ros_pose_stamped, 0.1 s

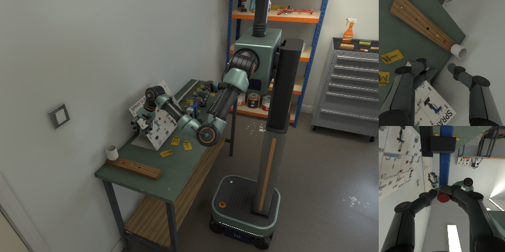R 418 -98 159, 1 100 -1, -100 1 -9, 15, tips 0 -18 144, 12 5 142, -12 23 147. L 530 416 235, 42 15 -90, 75 50 43, 22, tips 0 20 145, 12 -18 146, -12 -19 146. Base. Camera -146 1271 979, 34 -75 -57, -92 -40 -3
right_pose: {position: {x: 0.4177, y: -0.0985, z: 0.1587}, orientation: {x: -0.522, y: 0.482, z: 0.472, w: 0.521}}
right_gripper: {position: 0.0148}
right_thumb: {thumb_x: 0.0000, thumb_y: -0.0180, thumb_z: 0.1444}
right_index: {index_x: 0.0115, index_y: 0.0052, index_z: 0.1419}
right_middle: {middle_x: -0.0115, middle_y: 0.0227, middle_z: 0.1470}
left_pose: {position: {x: 0.5298, y: 0.4162, z: 0.2348}, orientation: {x: 0.467, y: 0.854, z: 0.172, w: 0.150}}
left_gripper: {position: 0.0216}
left_thumb: {thumb_x: 0.0000, thumb_y: 0.0198, thumb_z: 0.1449}
left_index: {index_x: 0.0115, index_y: -0.0185, index_z: 0.1464}
left_middle: {middle_x: -0.0115, middle_y: -0.0193, middle_z: 0.1462}
base: {forward: 0.0000, left: 0.0000, turn_left: 0.000}

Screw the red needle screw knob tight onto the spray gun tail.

right_pose: {position: {x: 0.4174, y: -0.1043, z: 0.1598}, orientation: {x: -0.521, y: 0.482, z: 0.473, w: 0.521}}
right_gripper: {position: 0.0314}
right_thumb: {thumb_x: 0.0000, thumb_y: -0.0245, thumb_z: 0.1454}
right_index: {index_x: 0.0115, index_y: 0.0248, index_z: 0.1455}
right_middle: {middle_x: -0.0115, middle_y: 0.0273, middle_z: 0.1470}
left_pose: {position: {x: 0.5425, y: 0.4316, z: 0.2093}, orientation: {x: 0.332, y: 0.919, z: 0.142, w: 0.161}}
left_gripper: {position: 0.0152}
left_thumb: {thumb_x: 0.0000, thumb_y: 0.0149, thumb_z: 0.1434}
left_index: {index_x: 0.0115, index_y: -0.0145, index_z: 0.1454}
left_middle: {middle_x: -0.0115, middle_y: -0.0154, middle_z: 0.1452}
base: {forward: 0.0002, left: 0.0000, turn_left: 0.000}
